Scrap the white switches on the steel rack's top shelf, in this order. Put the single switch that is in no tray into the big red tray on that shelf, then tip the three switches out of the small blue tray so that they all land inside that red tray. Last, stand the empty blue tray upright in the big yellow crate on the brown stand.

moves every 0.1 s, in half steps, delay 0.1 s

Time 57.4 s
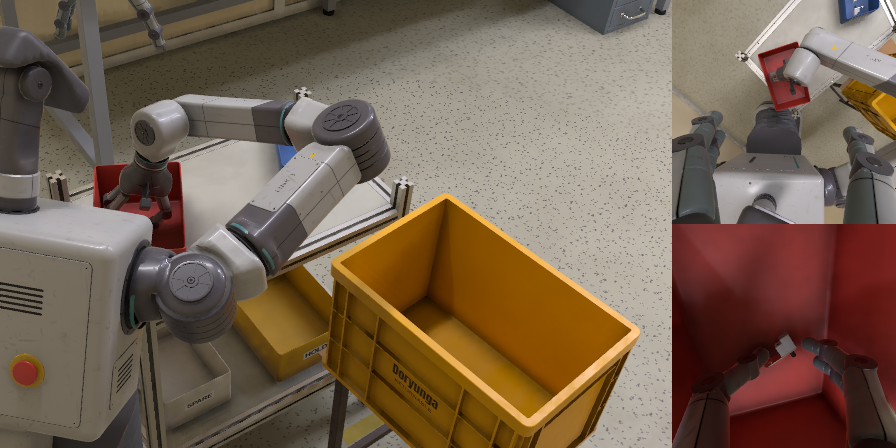C543 R429800560476597496404476483050t500470646i512530647m488543646e522713522 L430688548500600500599500484126t500575645i512426647m488426647e347673537

Rm500499500
Rm500497500
Rm500496500
Rt500501500m500495500
Rm500495500
Rm500495500
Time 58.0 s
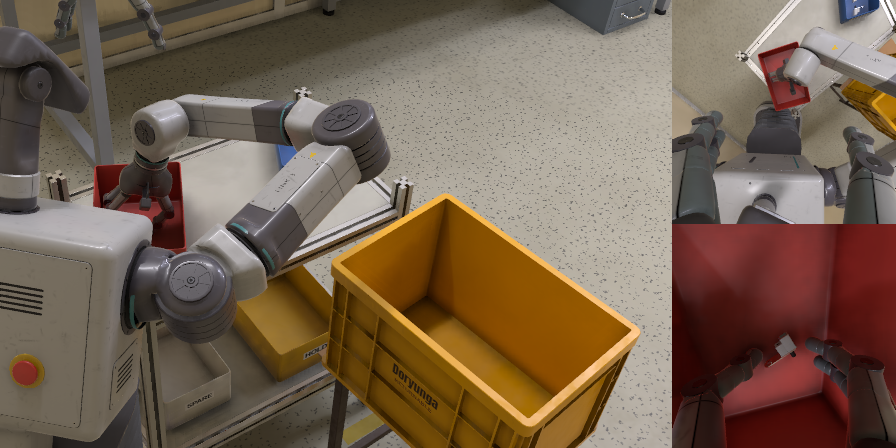C543 R429800560476597496404476483051t500468645i512531647m488540646e522713522 L430688548500600500599500484126t500575645i512426647m488426647e347673537

Rm500495500
Rm500495500
Rm500495500
Rm500496500
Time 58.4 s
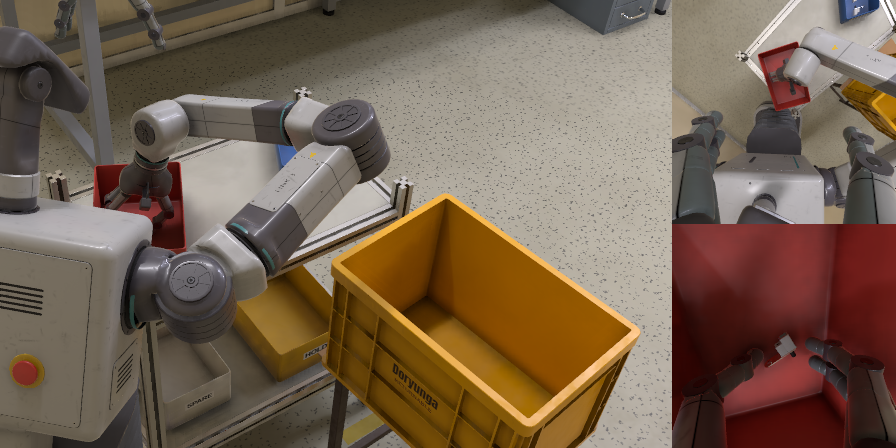C543 R429800560476597496404476483047t500469645i512531647m488534646e522713522 L430688548500600500599500484126t500575645i512426647m488426647e347673537

hold
hold
R500488498t500494500i500506500m500505500
R499476496t500488500i500511500m500511500
R497462496t500484500i500516500m500516500
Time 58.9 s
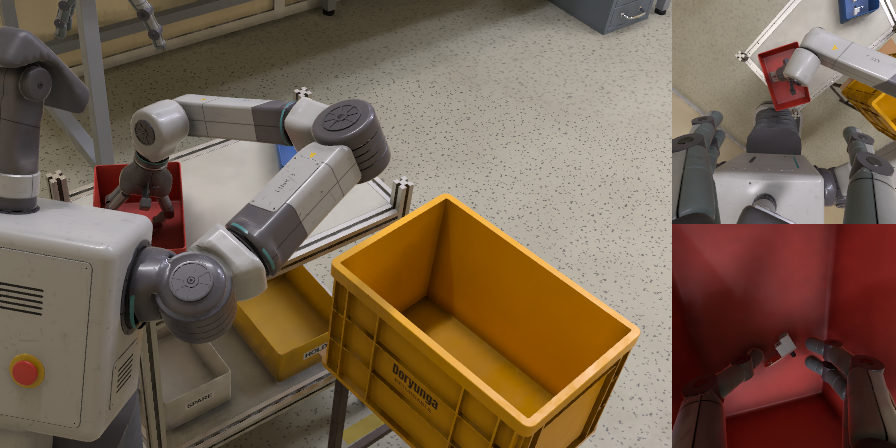C543 R429799560476597496404476483047t500468645i512532647m488532646e522713522 L430688548500600500599500484126t500575645i512426647m488426647e347673537

R498452498t500482500i500518500m500518500e501492496
R499440496t500482500i500518500m500518500e506490491
R501432496t500482500i500518500m500518500e508482486
R506428497502502500500t500482500i500518499m500517500e506480487
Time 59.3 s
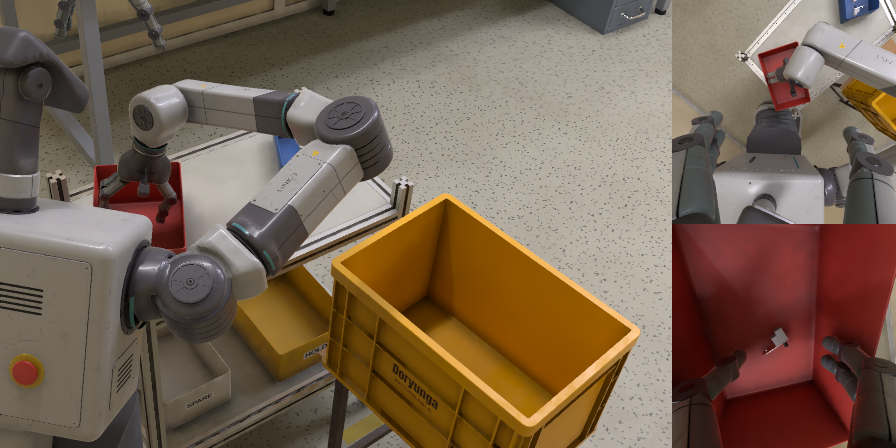C543 R429788560476597496404476483094t500444646i512555647m488555647e524708518 L430688548500600500599500484126t500575645i512426647m488426647e347673537

R510432500t500485500i500513500m500515500
R524436508502500500500i500511499m500511499
R540442517504500499500t500495500
R549456525506500499500t500496499m500502500
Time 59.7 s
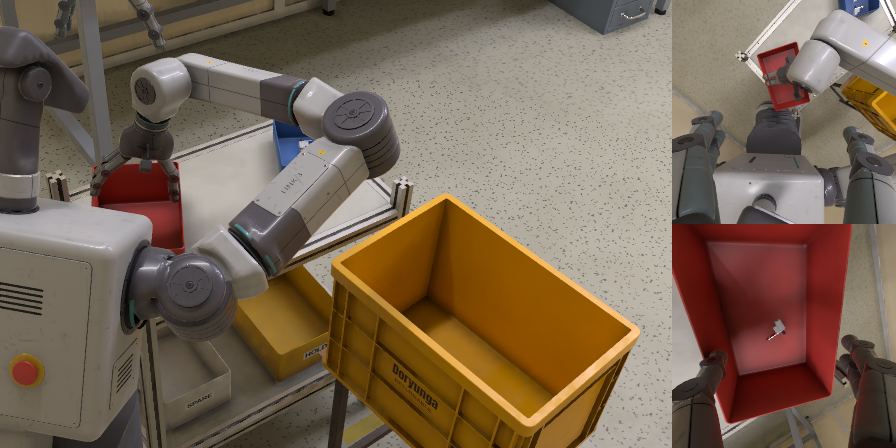C543 R432776561476597498404476484126t500428646i512572647m488572647e526705515 L430688548500600500599500484126t500575645i512426647m488426647e347673537

R555468533508500499500t500498499
R556482537509500496500e523510482
R558490538509500496500e521514484
R556494538509500496500e518514487
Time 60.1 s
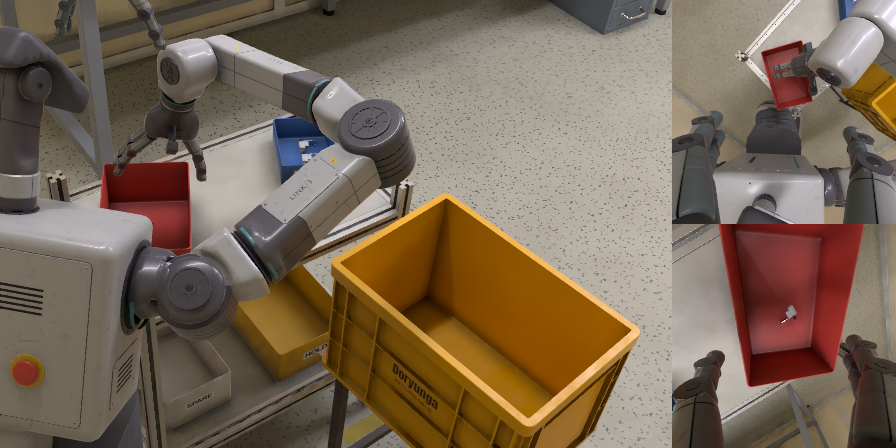C543 R445770568477597504404478482126t500425645i512574646m488574647e532705508 L430688548500600500599500484126t500575645i512426647m488426647e347673537

R556494538511500496500
R558496538511500496500
R558496540511502496500
R558498540511502494500
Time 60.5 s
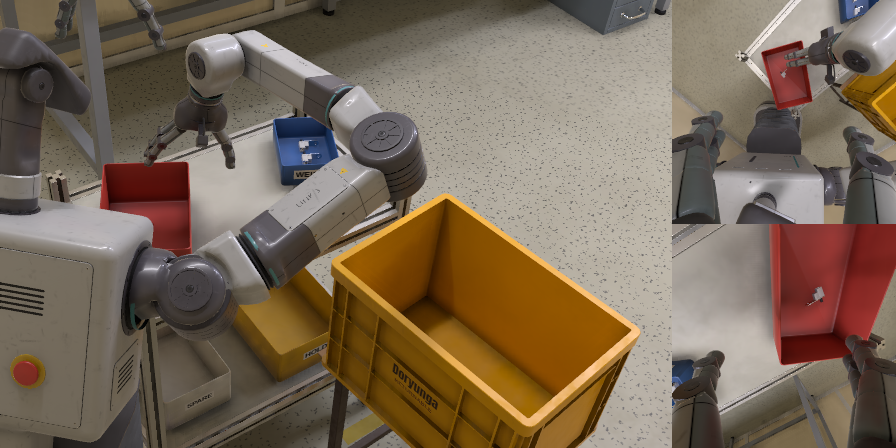C543 R456769576479597510404481481126t500424645i512574646m488574647e536707505 L430689548500600500599500484126t500575645i512426647m488426647e347674537

R554498541511502494500
R555496543511502494500e509514496
R557496542511502496500
R555498543511502496500
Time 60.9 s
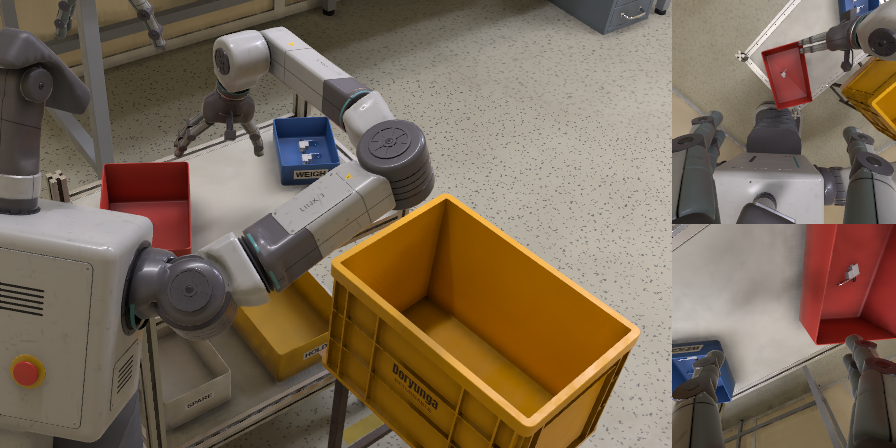C543 R469769586483597518403487481126t500424645i512574646m488574647e539709501 L430688548500600500599500484126t500575645i512426647m488426647e347674537

R555502543511502496500
R555504547511500496500
R554506549511500496500
R550504548511502496500
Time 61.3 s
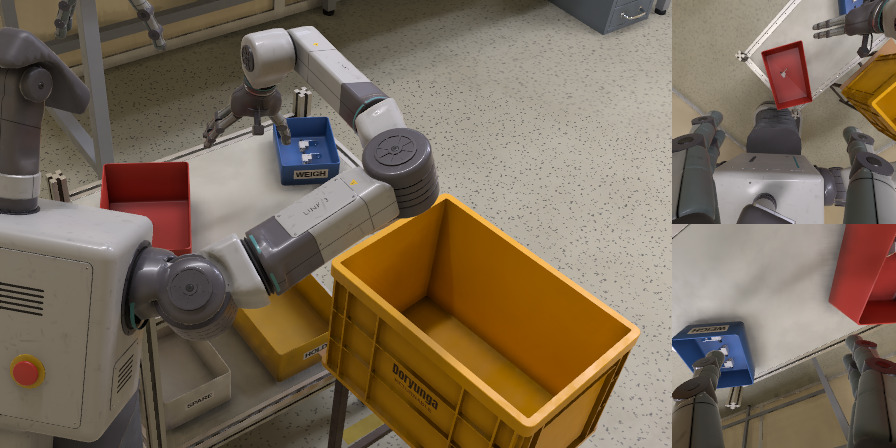C543 R480770595485596525402490481126t500424645i512574646m488574647e540710500 L430688548500600500599500484126t500575645i512426647m488426647e347674537

R545504545511502496500e499514514
R547508546511502496500e497520517
R547512546511502496500
R548518548511502496500
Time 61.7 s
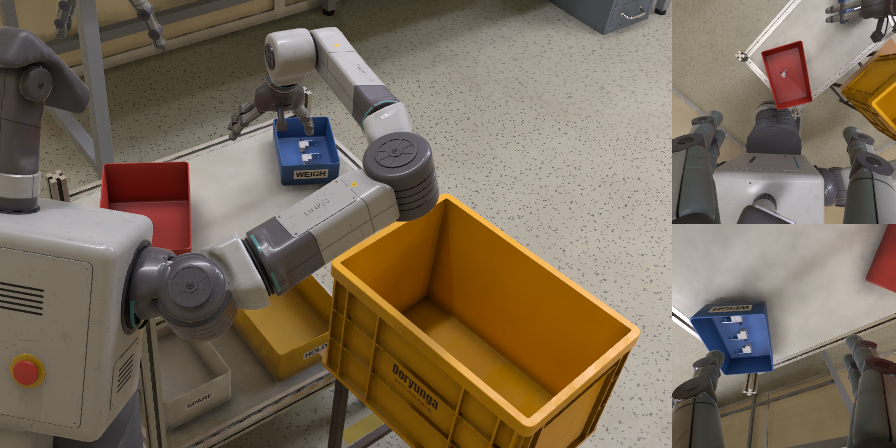C543 R491772605488594532402494481126t500424645i512574646m488574647e540712501 L430688547500600500599500484126t500575645i512426647m488426647e347673537

R543522547511502496500
R539524548509502496500
R537526544508502497500
R531526535
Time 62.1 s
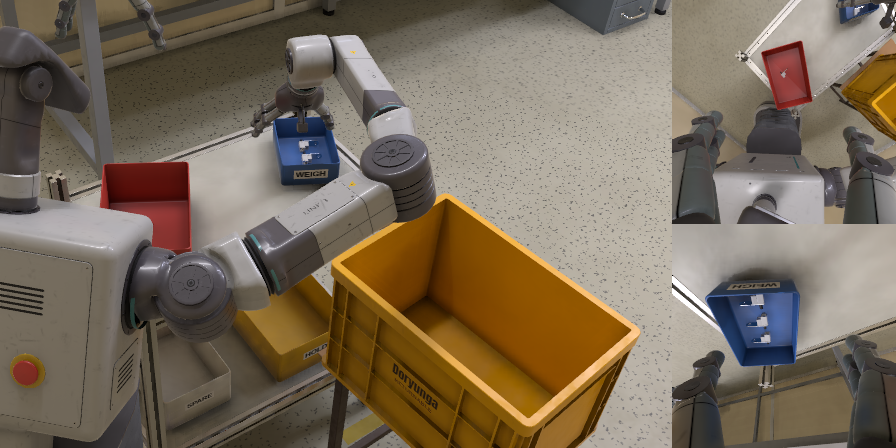C543 R501777615491592539402498482126t500424645i512574646m488574647e539715504 L430689548500600500599500484126t500575645i512426647m488426647e347673537

R523530526504500497500
R515524517504500497500
R510518510
R503508506
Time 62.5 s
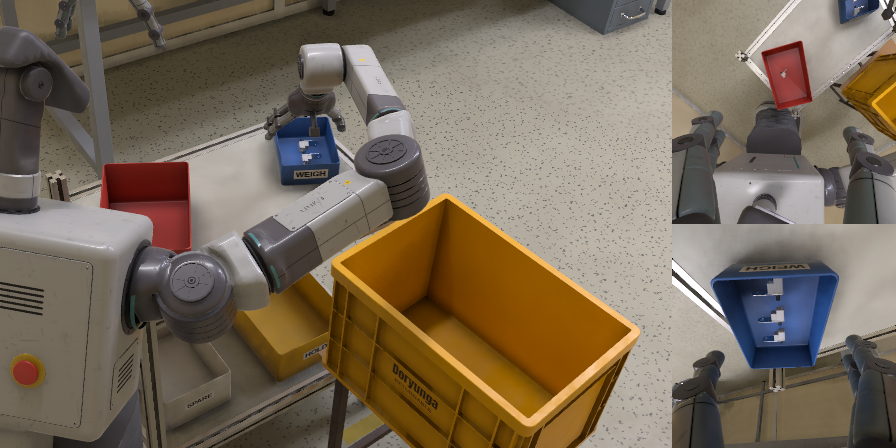C543 R506784622492591541402500482126t500424645i512574646m488574647e538718507 L430688548500600500599500484126t500575645i512426647m488426647e347673537

hold
R498496498
hold
hold
hold
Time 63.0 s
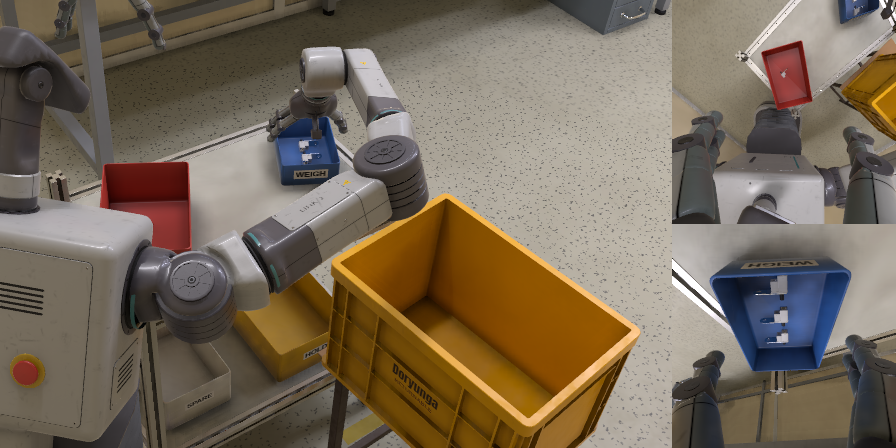C543 R507785623493591542402500482126t500424645i512574646m488574647e537718508 L430688548500600500599500484126t500575645i512426647m488426647e347673537

hold
R497494496
hold
hold
R498496498
hold
hold
R498496498
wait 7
R498498500
R498502502e496516509
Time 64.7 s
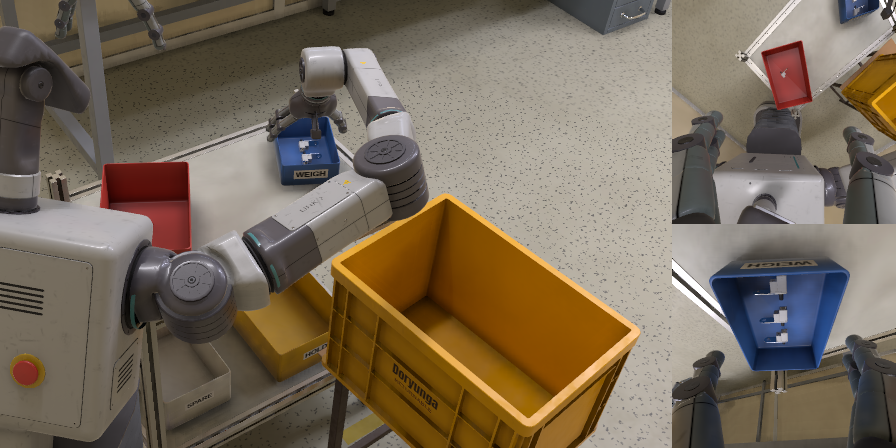C543 R507785623493591542402500482126t500424645i512574646m488574647e537718508 L430688548500600500599500484126t500575645i512426647m488426647e347673537

R496506503502502500500
R496510503
R494508503
R496508501
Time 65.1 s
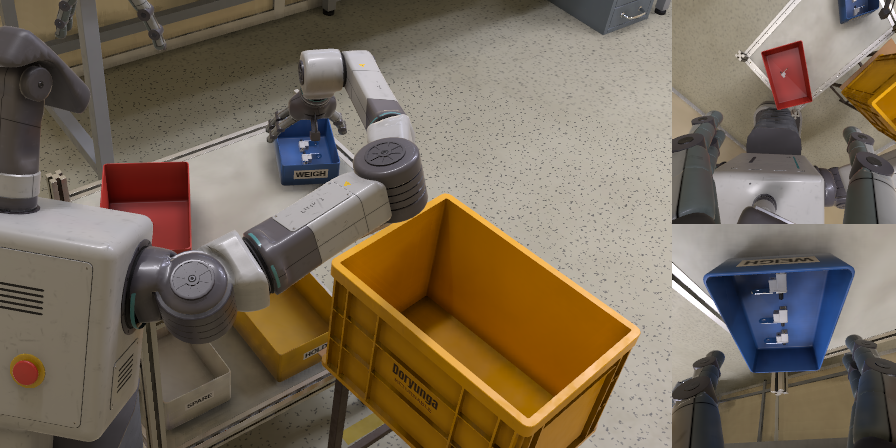C543 R507787624493590542401500483126t500424645i512574646m488574647e537720508 L430688548500600500599500484126t500575645i512426647m488426647e347673537

R496506501
R498508500
R498508500
R498508500
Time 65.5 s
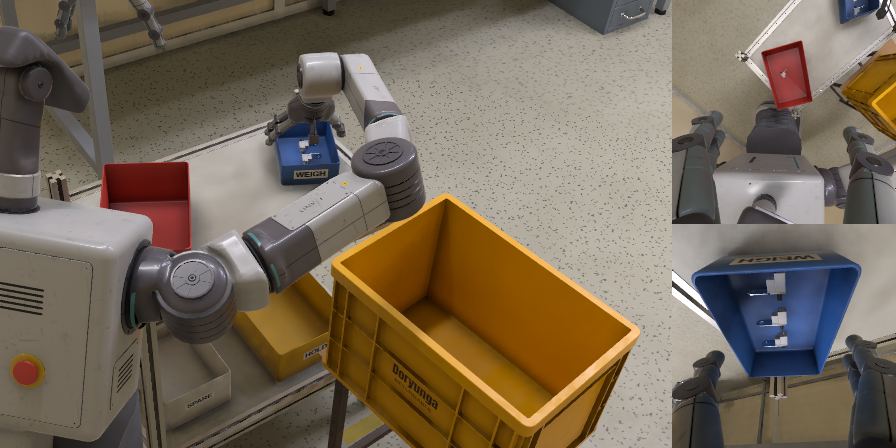C543 R506789624493590542401500483126t500424645i512574646m488574647e537720509 L430688548500600500599500484126t500575645i512426647m488426647e347673537

R498508498500500500500
R497508496
R497508496
R500510498
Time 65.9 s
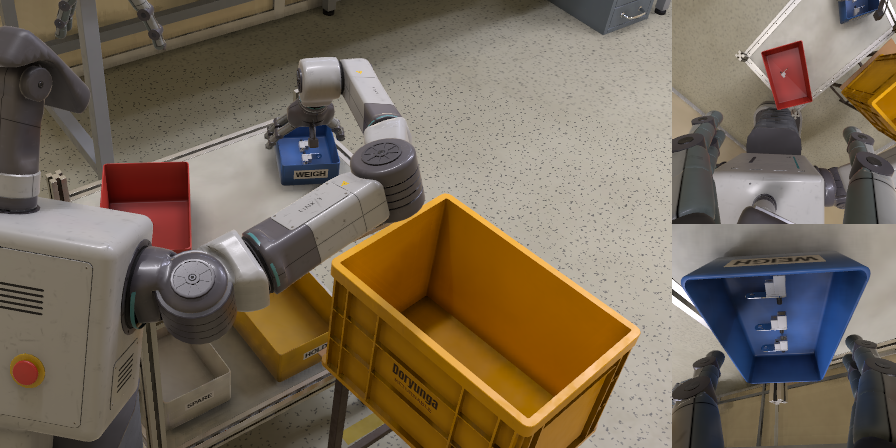C543 R506792625493590542401500483126t500424645i512574646m488574647e536721510 L430688548500600500599500484126t500575645i512426647m488426647e347673537

R500510498
R498508498
R498506498
R500504498
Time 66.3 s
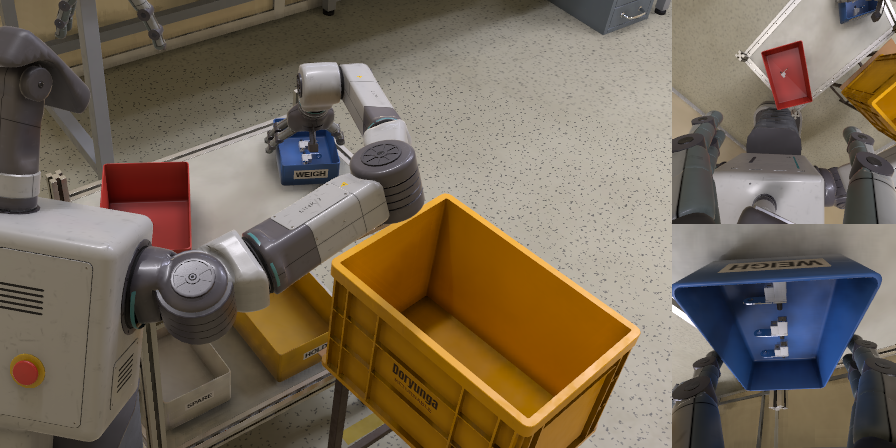C543 R506794625493590542401500483126t500424645i512574646m488574647e536722510 L430688548500600500599500484126t500575645i512426647m488426647e347673537

R500502498
hold
hold
Rt500501500i500499500m500499500
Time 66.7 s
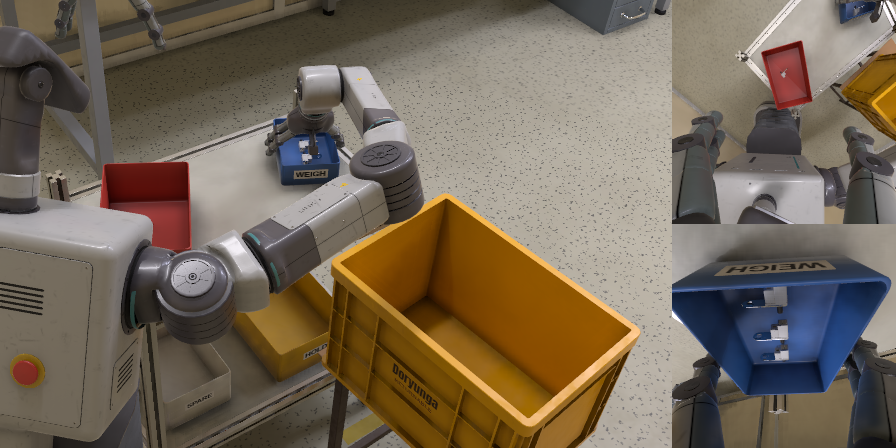C543 R506796625493590542401500483126t500424645i512574646m488574647e536723510 L430688548500600500599500484126t500575645i512426647m488426647e347673537

Rt500507500i500493500m500494500
Rt500513500i500488500m500488500
Rt500512500i500488500m500489500
Rt500506501i500497500
Rt500506503i500495502m500497502
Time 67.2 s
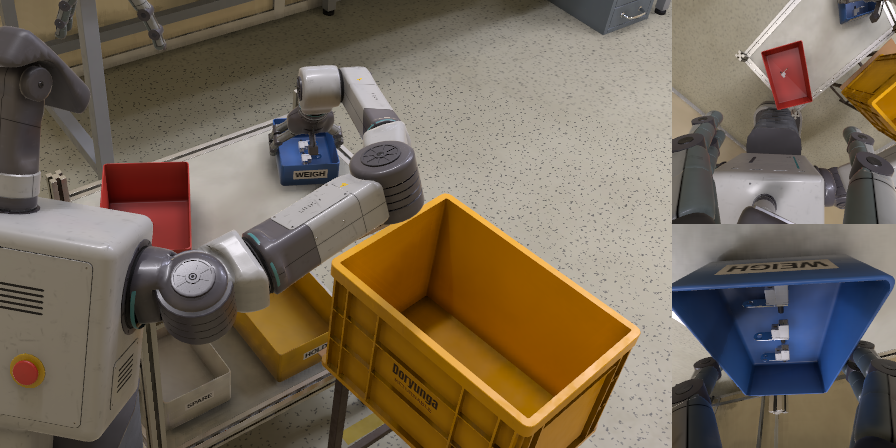C543 R506796625493590542401500483116t500432644i512566646m488565646e536723510 L430689548500600500599500484126t500575645i512426647m488426647e347673537

Rt500515505i500489504m500490504
Rt500521505i500483504m500485504
Rm500484503
Rt500522503i500481503m500482503
hold
Rt500521503
hold
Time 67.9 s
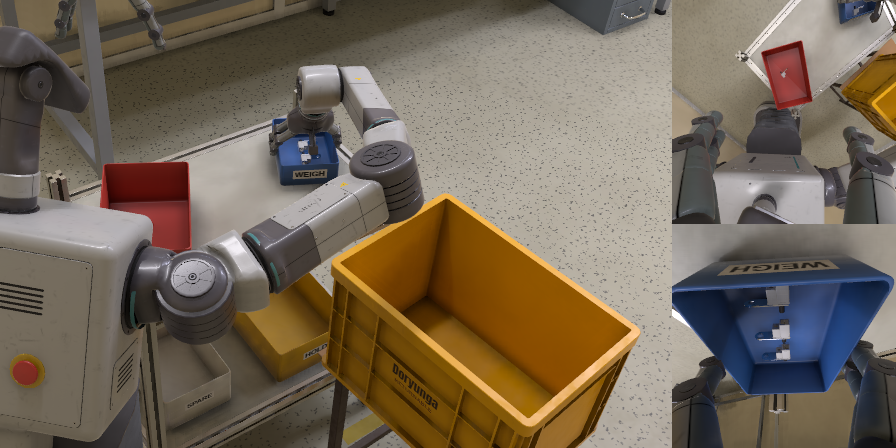C543 R506795625493590542401500483115t500434646i512566647m488566647e536722510 L430688548500600500599500484126t500575645i512426647m488426647e347673537

hold
R498492498
R498486498
R498476498
R498468498
R497466496
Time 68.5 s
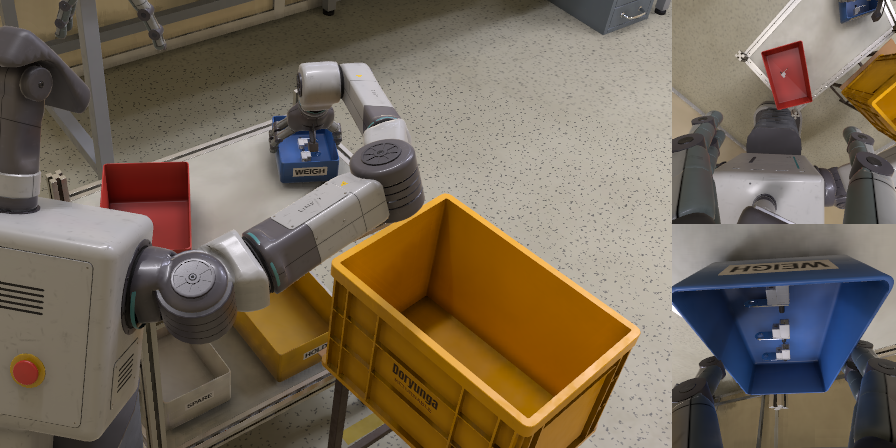C543 R506792625493590542401500483115t500434646i512566647m488566647e536721510 L430688548500600500599500484126t500575645i512426647m488426647e347673537

R497468494
R497480496
R498490498
hold
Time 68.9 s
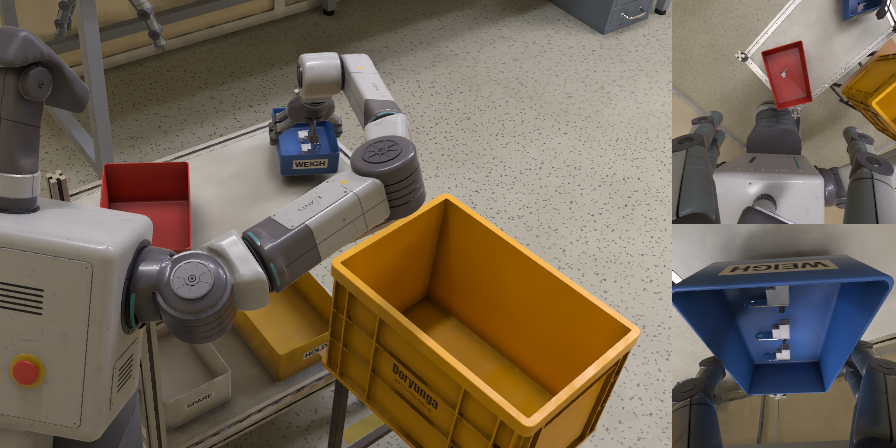C543 R506789624493590542401500483115t500434646i512566647m488566647e536719509 L430688547500600500599500484126t500575645i512426647m488426647e347673537

hold
R497484496
R495472495e498504502
R494458491
R494450487
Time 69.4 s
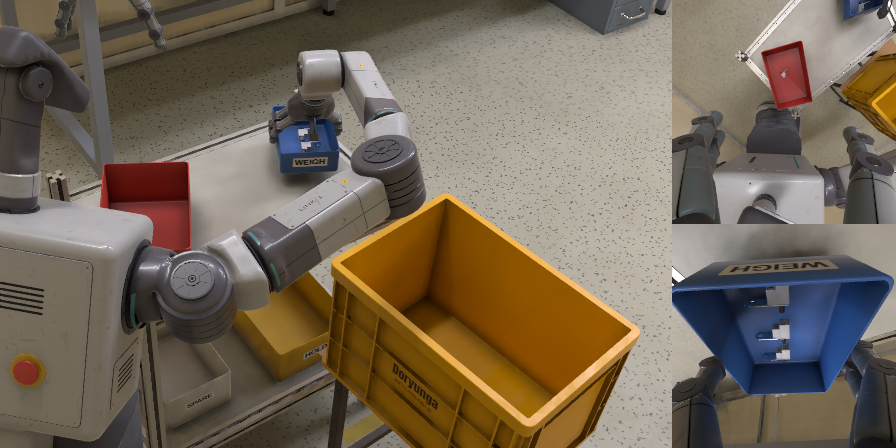C543 R506786624493590542401500483115t500434646i512566647m488566647e537719509 L430688548500600500599500484126t500575645i512426647m488426647e347673537

R488434482
R481426473
R471428467500502500500
R465436464500504502500
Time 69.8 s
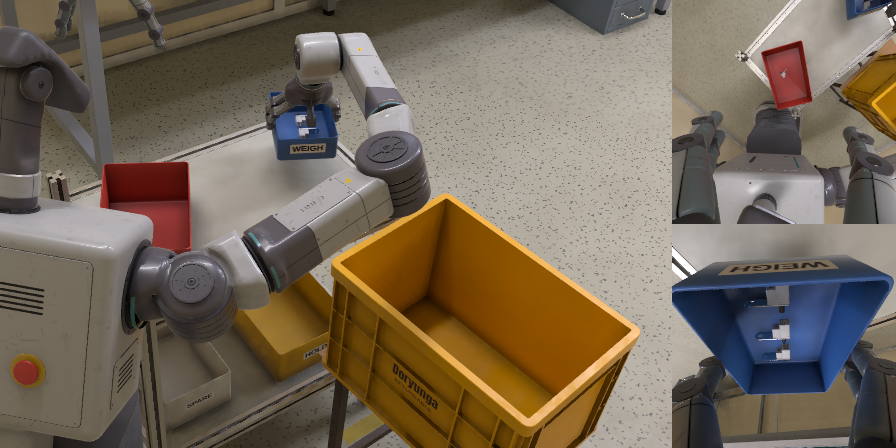C543 R504775621493590542401500483115t500434646i512566647m488566647e538714506 L430688548500600500599500484126t500575645i512426647m488426647e347673537

R458444459498506500500e502482489
R453454456498506500500
R447462455498506500500
R443470454496508499500
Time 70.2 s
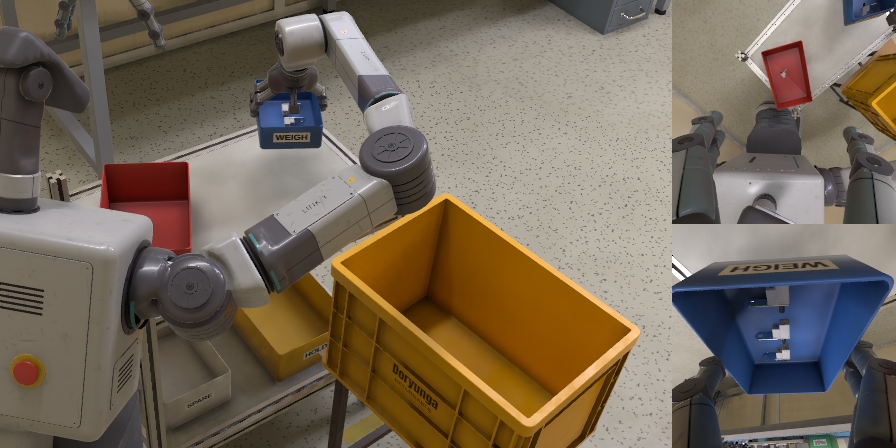C543 R496763613494590543401500487115t500434646i512566647m488566647e539709502 L430689548500600500599500484126t500575645i512426647m488426647e347673537

R437474455494508499500
R433476455492510499500
R432480454490510500500e479482518
R434484451489512498500
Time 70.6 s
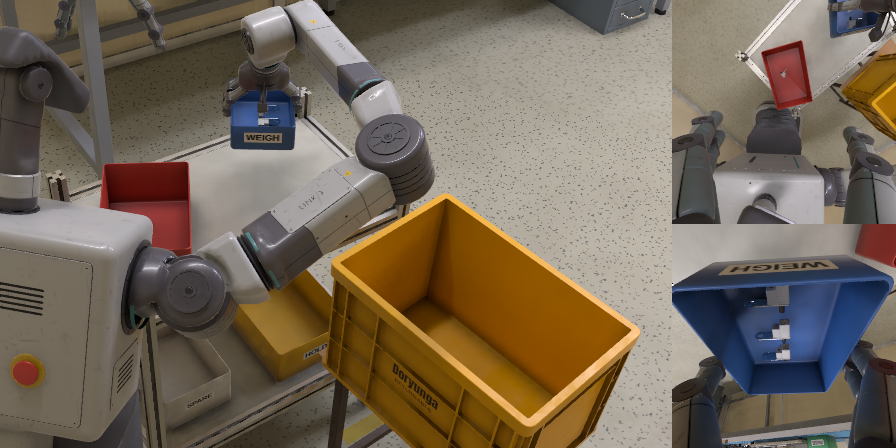C543 R483759604497592539400499493115t500434646i512566647m488566647e536703501 L430688548500600500599500484126t500575645i512426647m488426647e347673537

R434486451487512498500
R432484452486514501500
R436484453484518501500
R442484450480520502500
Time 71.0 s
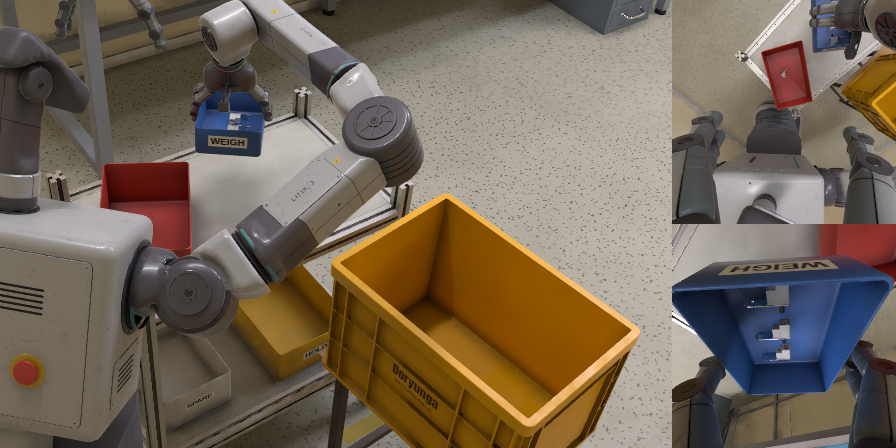C543 R470756594501595532400500502115t500434646i512566647m488566647e531698504 L430688548500600500599500484126t500575645i512426647m488426647e347673537

R448488449478520502500e468488526
R454490450478520502500e476494523
R459492455478520504500e476496523
R462488460478520504500e476496523
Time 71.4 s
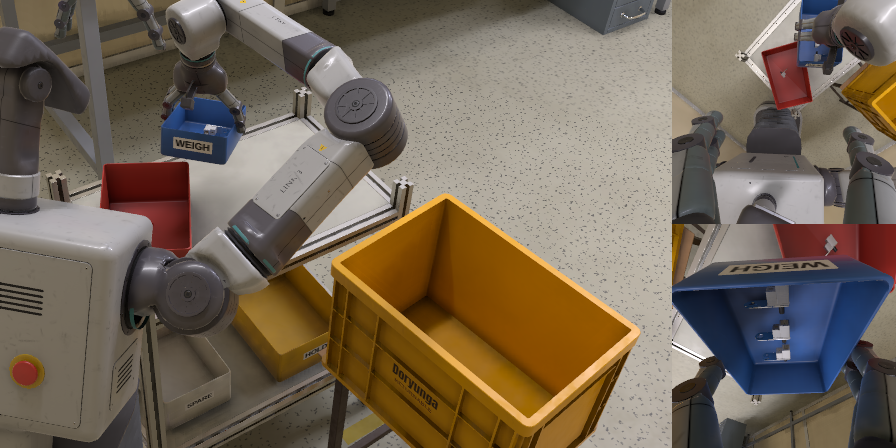C543 R459755583503598517401500517115t500434646i512566647m488566647e525694508 L430689548500600500599500484126t500575645i512426647m488426647e347674537

R467490463478518504500
R469492467479518506500
R471494467477520508500e490514520
R471492467477520508500e493526526
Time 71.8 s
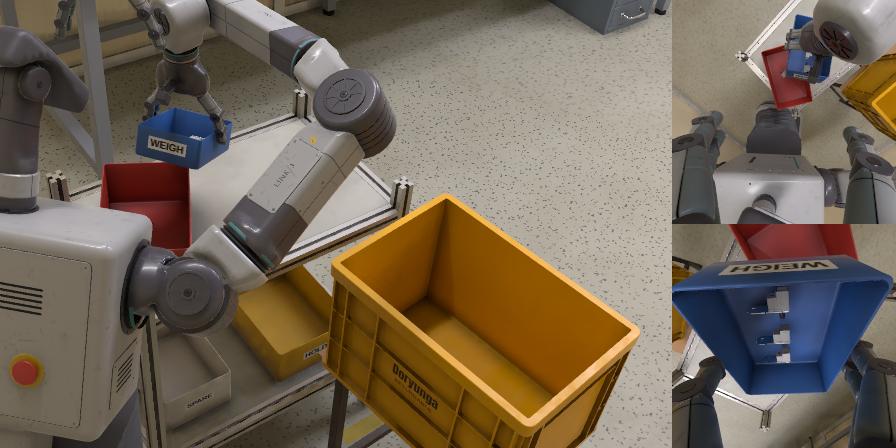C543 R452753575501600502405500531115t500434646i512566647m488566647e521693511 L430688548500600500599500484126t500575645i512426647m488426647e347673537

R472492469477518508500e497534527
R472492471479518510500e498534525
R474494470479518510500t500520503i500480503e500532520
R476494472479518510500e499522514
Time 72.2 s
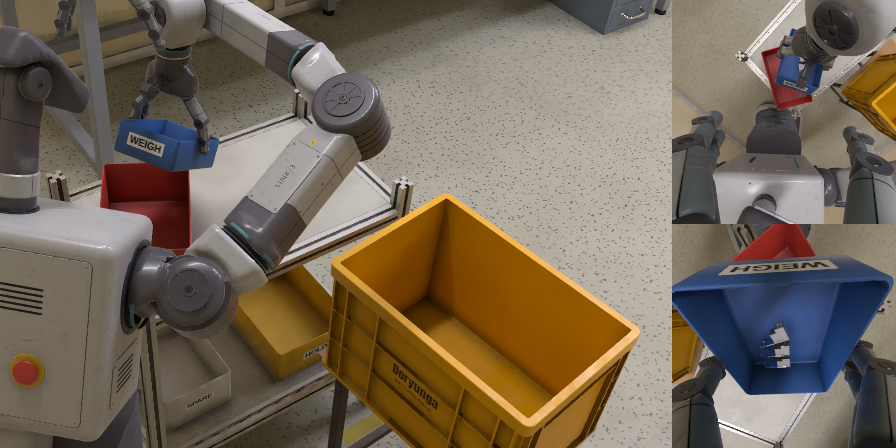C543 R446752569493599486410500544115t500434646i512566647m488566647e521698515 L430688548500600500599500484126t500575645i512426647m488426647e347673537

R479498473478518512500
R482496477480518512500
R484498479480518514500
R482498481480518514500
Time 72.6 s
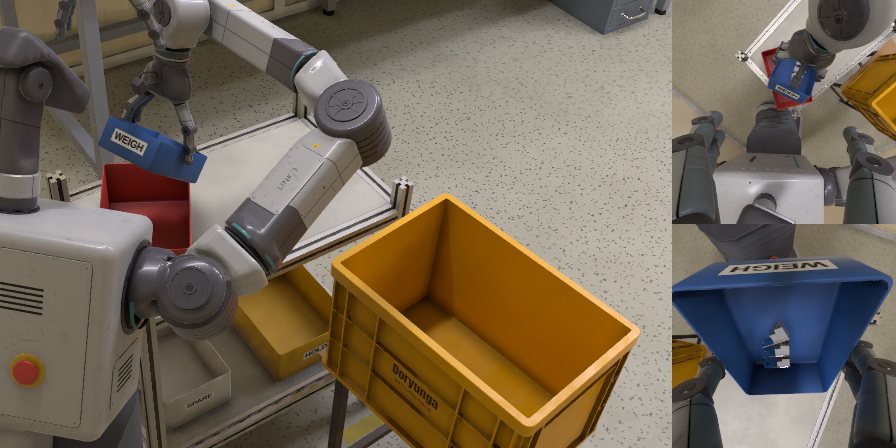C543 R441752563483595473417500555115t500433646i512566647m488566648e522701516 L430688548500600500599500484126t500575645i512426647m488426647e347673537

R482498481481516516500
R482498481481516516500e506506497
R483496485483518515500e505496493
R483496487483516515500e507496493
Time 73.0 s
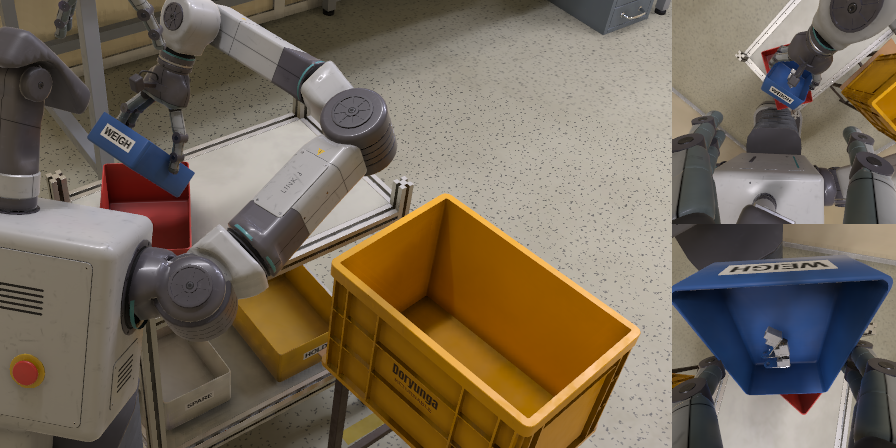C543 R437752559469588463424500565115t500433646i512566647m488565648e524704516 L430689548500600500599500484126t500575645i512426647m488426647e347674537

R483498485481516518500e507498493
R486500488483516517500e509506494
R486498490483516519500e515512493
R488500490483516519500e513518495
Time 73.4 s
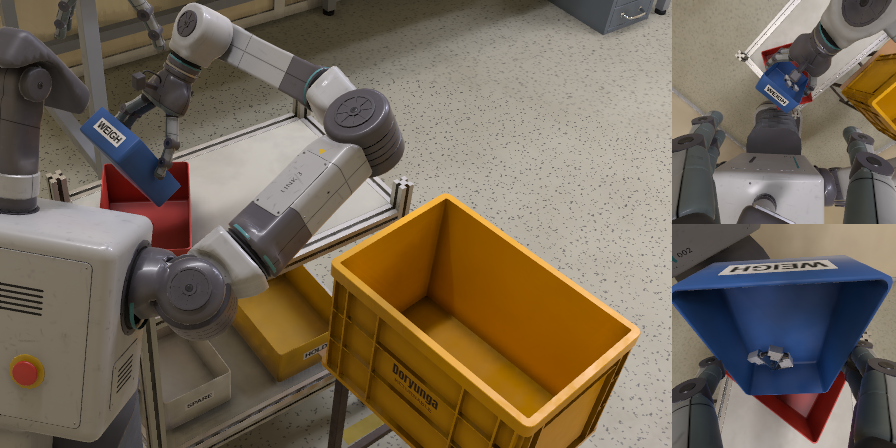C543 R434752557454578458432500574115t500433646i512566647m488565648e526703513 L430689548500600500599500484126t500575645i512426647m488426647e347673537

R490502492485514517500e512520498
R491502496488510514500
R492498499492508512500
R493498497495506507500
